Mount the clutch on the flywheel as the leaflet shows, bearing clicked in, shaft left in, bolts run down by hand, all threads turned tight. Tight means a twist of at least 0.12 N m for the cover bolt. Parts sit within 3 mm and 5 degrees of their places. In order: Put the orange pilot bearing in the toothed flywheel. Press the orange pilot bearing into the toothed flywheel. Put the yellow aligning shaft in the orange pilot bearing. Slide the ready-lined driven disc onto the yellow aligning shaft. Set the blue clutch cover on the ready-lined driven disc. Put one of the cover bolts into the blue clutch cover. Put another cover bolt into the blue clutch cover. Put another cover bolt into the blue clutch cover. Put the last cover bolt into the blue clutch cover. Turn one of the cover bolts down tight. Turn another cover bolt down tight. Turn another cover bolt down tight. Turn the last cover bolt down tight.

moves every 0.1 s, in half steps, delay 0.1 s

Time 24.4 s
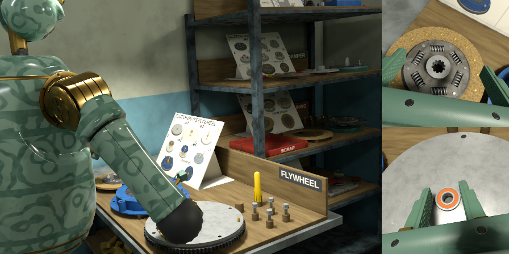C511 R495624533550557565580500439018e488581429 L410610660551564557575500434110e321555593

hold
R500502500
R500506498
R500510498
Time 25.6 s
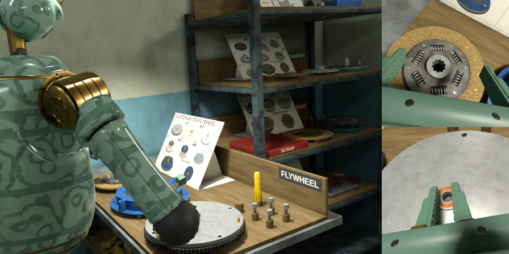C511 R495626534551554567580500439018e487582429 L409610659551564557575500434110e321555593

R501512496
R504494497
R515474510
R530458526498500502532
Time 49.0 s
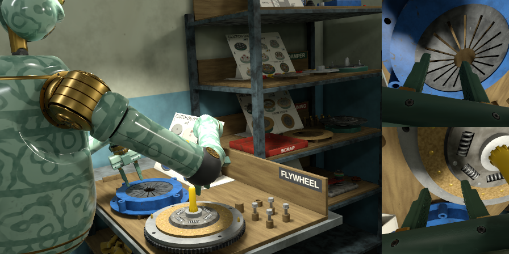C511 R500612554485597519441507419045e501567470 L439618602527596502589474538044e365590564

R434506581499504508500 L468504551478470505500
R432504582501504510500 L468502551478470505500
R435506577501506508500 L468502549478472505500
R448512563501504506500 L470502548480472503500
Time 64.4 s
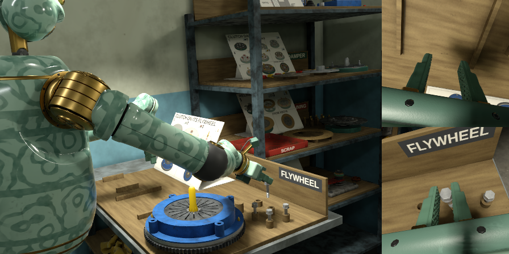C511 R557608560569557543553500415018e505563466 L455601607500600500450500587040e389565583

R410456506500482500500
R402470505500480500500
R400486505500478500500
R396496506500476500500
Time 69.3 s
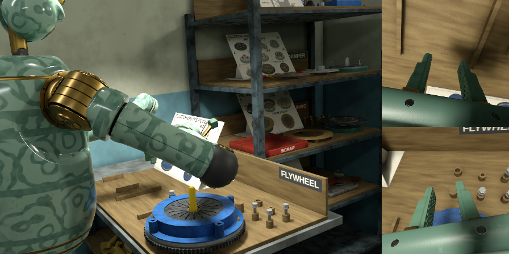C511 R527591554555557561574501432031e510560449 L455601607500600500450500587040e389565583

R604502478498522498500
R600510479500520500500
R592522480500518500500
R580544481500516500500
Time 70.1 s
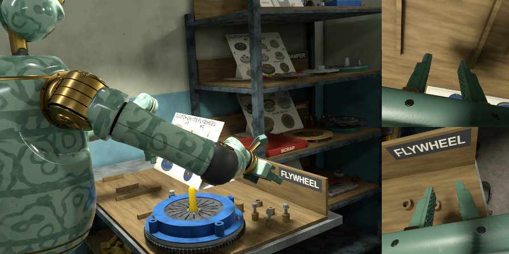C511 R563608546568557545555500416031e509560452 L455601607500600500450500587040e389565583

R533554492500506500500
R516530496
hold
hold
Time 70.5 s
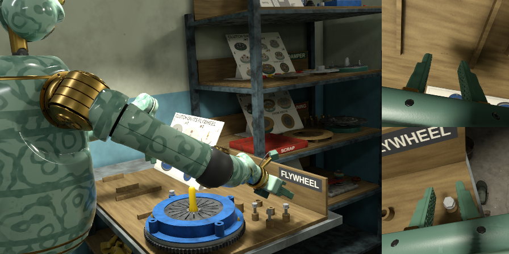C511 R570617545570558542551500414031e507564457 L455601607500600500450500587040e389565583

hold
hold
hold
R498500500
hold
R498500500
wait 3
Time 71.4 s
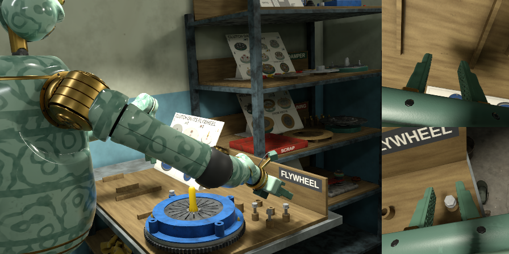C511 R569618545570558542552500414031e507564457 L455601607500600500450500587040e389565583

R500518498
R500536498
R498534498
R498522500
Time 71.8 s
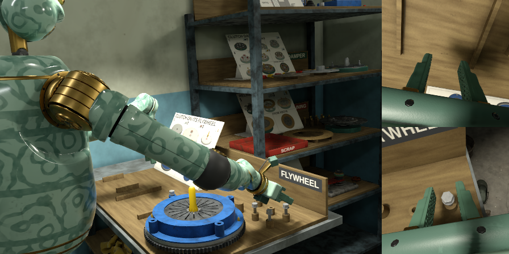C511 R569623545570558542552500414031e505565458 L455601607500600500450500587040e389565583

hold
hold
hold
R500500500500500500469
hold
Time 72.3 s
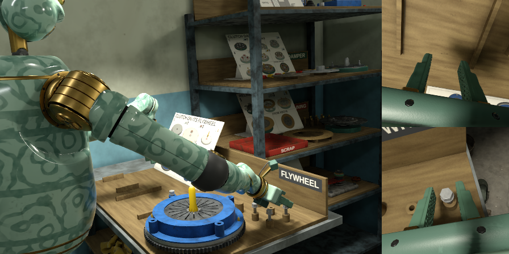C511 R569625545570557542552500414031e504566460 L455601607500600500450500587040e389565583

hold
R498498498
hold
hold
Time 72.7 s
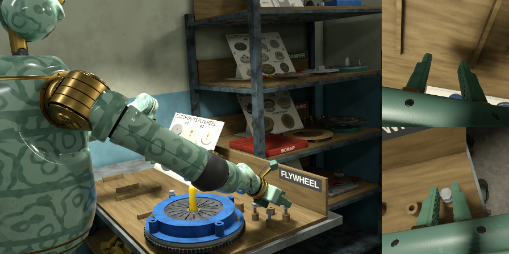C511 R569625545570558542552500414018e504566459 L455601607500600500450500587040e389565583

hold
hold
R500498500
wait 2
R500482498
R500464498
R500448500
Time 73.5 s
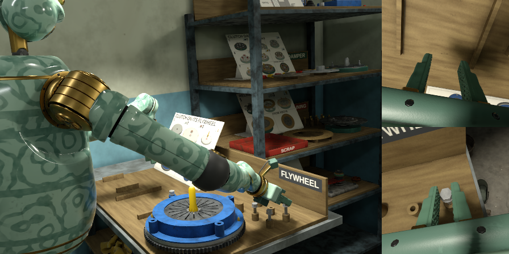C511 R569621545570558542552500414018e506565458 L455601607500600500450500587040e389565583

R498440498500502500500
R489436489500504500500
R473436479500506500500
R455436466500510500500
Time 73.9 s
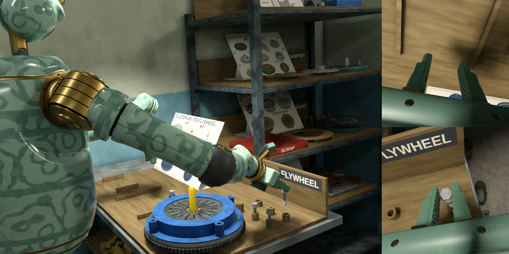C511 R567609543571557541550500413018e508562454 L455601607500600500450500587040e389565583

R442444455500512500500
R433460448500514500500e500498456
R426476443500516500500e493506461
R421488440500518500500e485516466
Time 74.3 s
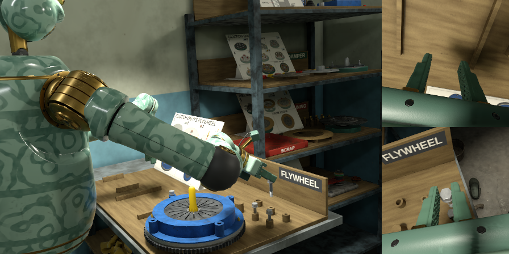C511 R551598531575558533540501408018e509561441 L455601607500600500450500587040e389565583

R419498438500520500500e480524470
R419502438498520498500e477530475
R417500438498520498500
R417500438500520500500
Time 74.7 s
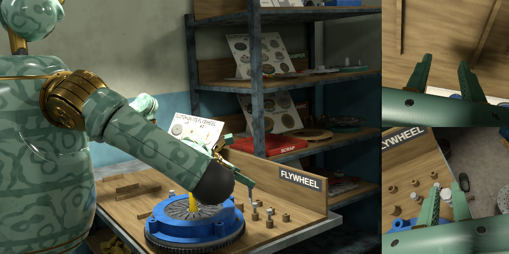C511 R533598518579557523527500404018e504567434 L455601607500600500450500587040e389565583

R417500436500520500500
R417502438500518500500
R424504443500518500500
R451512462
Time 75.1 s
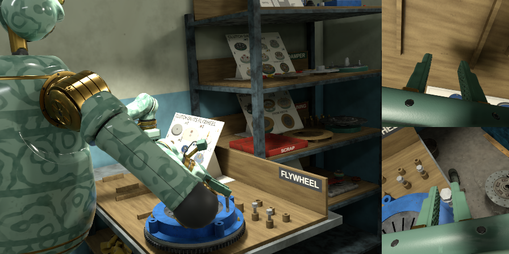C511 R515598504581558513515501401018e493577429 L455601607500600500450500587040e389565583

R480520483498506498500
R493516495
hold
hold
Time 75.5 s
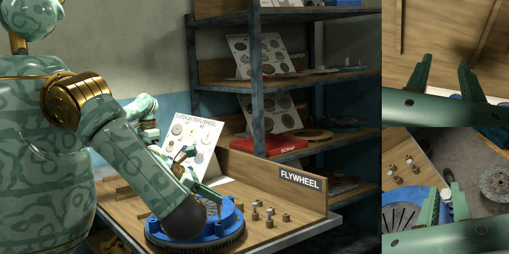C511 R513601502581557510512500401018e490579429 L455601607500600500450500587040e389565583

R498500498
hold
hold
R500504500
R500510500
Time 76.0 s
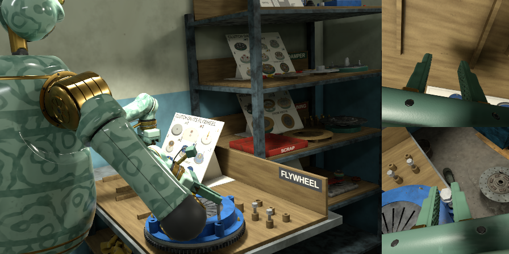C511 R513601502581557510512500401018e490579429 L455601607500600500450500587040e389565583

R500516500
R498520500
R498524500
R500528500
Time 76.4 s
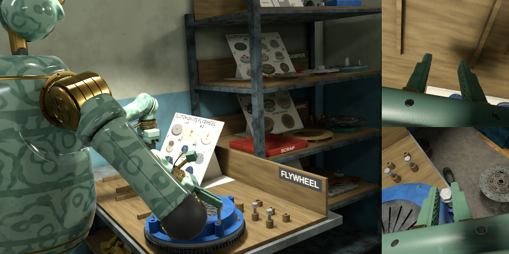C511 R513605502581557510512500401018e490579428 L455601607500600500450500587040e389565583

R500532500
R500536500
R498530500
R498522500
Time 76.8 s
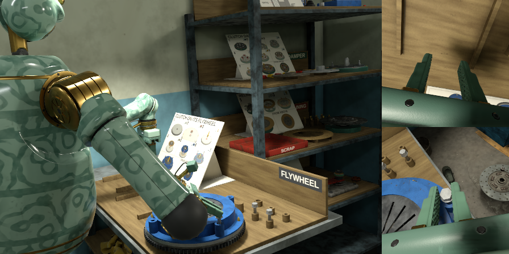C511 R513613503582557510512500401018e491579428 L455601607500600500450500587040e389565583

R500512500e506496501
R500506500500500502500e506496501
Re504498499
hold
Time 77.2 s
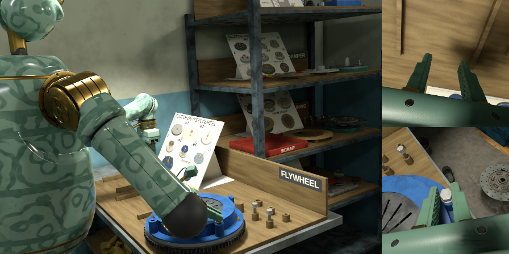C511 R513614503582557510512500401018e491579429 L455601607500600500450500587040e389565583

R500508500500500502510
hold
hold
hold
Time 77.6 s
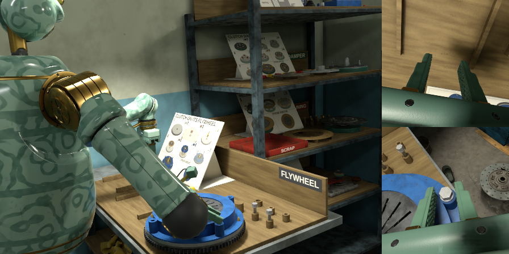C511 R513615503582557510512500401028e491579429 L455601607500600500450500587040e389565583

R500494498
R500480500
R504464503
R527454521501502504503
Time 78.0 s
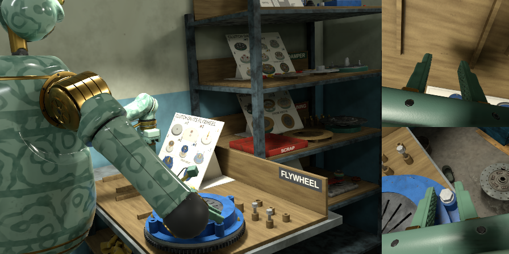C511 R513612503581557510512500401028e491578429 L455601607500600500450500587040e389565583

R552452540499504506500
R565462552499506508500
R572478557499506510500
R577492561499504510500
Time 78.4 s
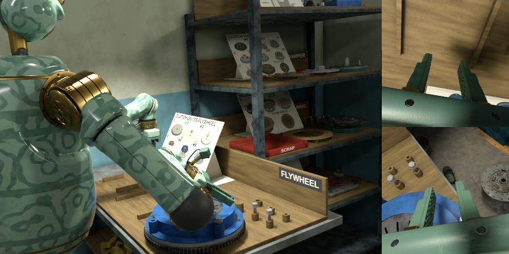C511 R523604510579561507509500400031e495577436 L455601607500600500450500587040e389565583

R575500561499504508500
R574506559501506508500
R570516555501506508500
R563536550501504508500
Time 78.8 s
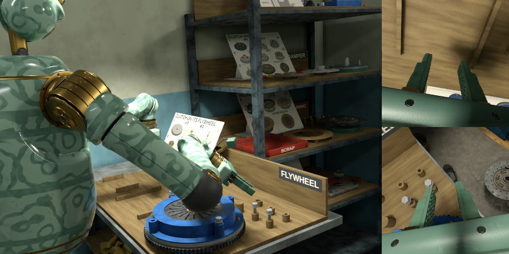C511 R542604525574567502503500400031e501572453 L455601607500600500450500587040e389565583

R554554545501502506500
R541554533501500504500
R527546523501500504500
R514528512
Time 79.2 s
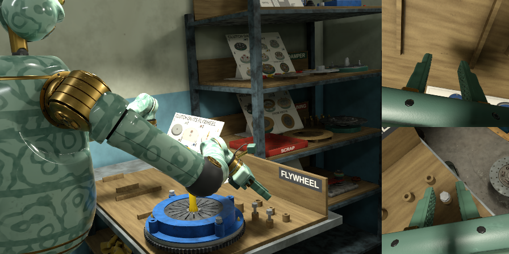C511 R553614533571570500501500400031e501570462 L455601607500600500450500587040e389565583

hold
hold
hold
hold
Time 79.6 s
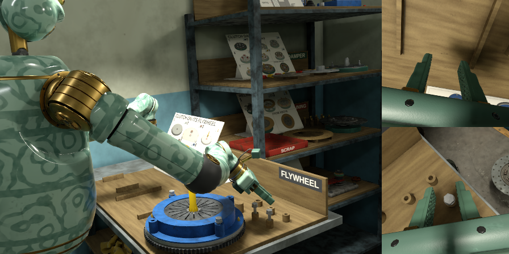C511 R555617535571571501501500400031e501570464 L455601607500600500450500587040e389565583

hold
hold
R500500498
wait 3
R498522500
R498540502
